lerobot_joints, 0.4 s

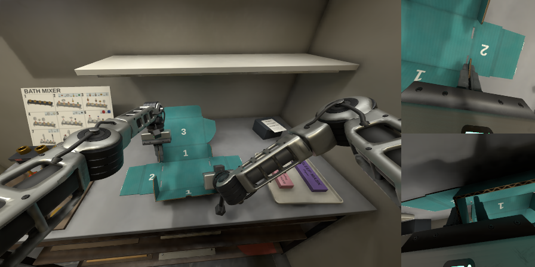R joints 88 28 -130 120 -162 73 -59, 440 -113 827, 71 1 -71, -1 100 1, 27. L joints 79 -8 -104 7 -73 98 -165, 538 107 851, -36 0 -93, 0 100 0, 2. Torso joints 407. Base. Head -8 38. Camera 124 -12 1293, 78 -11 -62, -14 -99 0
{"right_j1.pos": 88.1, "right_j2.pos": 28.5, "right_j3.pos": -129.6, "right_j4.pos": 120.5, "right_j5.pos": -161.7, "right_j6.pos": 73.3, "right_j7.pos": -59.3, "right_grip.pos": 24, "left_j1.pos": 79.3, "left_j2.pos": -7.8, "left_j3.pos": -104.2, "left_j4.pos": 7.4, "left_j5.pos": -73.2, "left_j6.pos": 98.4, "left_j7.pos": -164.8, "left_grip.pos": 2, "t1.pos": 407.0, "forward.pos": 0.0, "left.pos": 0.0, "turn_left.pos": 0.0, "pan.pos": -8.0, "tilt.pos": 38.1}

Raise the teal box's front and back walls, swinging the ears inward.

{"right_j1.pos": 91.2, "right_j2.pos": 28.3, "right_j3.pos": -127.8, "right_j4.pos": 113.5, "right_j5.pos": -153.2, "right_j6.pos": 64.9, "right_j7.pos": -65.9, "right_grip.pos": 24, "left_j1.pos": 79.1, "left_j2.pos": -7.7, "left_j3.pos": -104.3, "left_j4.pos": 7.8, "left_j5.pos": -73.2, "left_j6.pos": 98.0, "left_j7.pos": -164.7, "left_grip.pos": 0, "t1.pos": 406.3, "forward.pos": -0.1, "left.pos": 0.0, "turn_left.pos": 0.0, "pan.pos": -8.0, "tilt.pos": 38.0}
